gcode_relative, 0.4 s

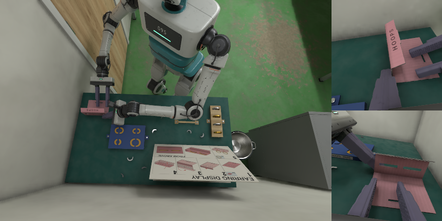R 553 -141 17, 75 56 -35, 60 -80 0, 44. L 596 -76 17, 47 -61 -64, -80 -61 0, 0. Base. Camera 560 337 892, -24 -17 -96, -62 78 2

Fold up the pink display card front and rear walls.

T2 G91 G1 X-3.8 Y-2.2 Z12.6 A0.0 B0.0 C0.0 S0.5
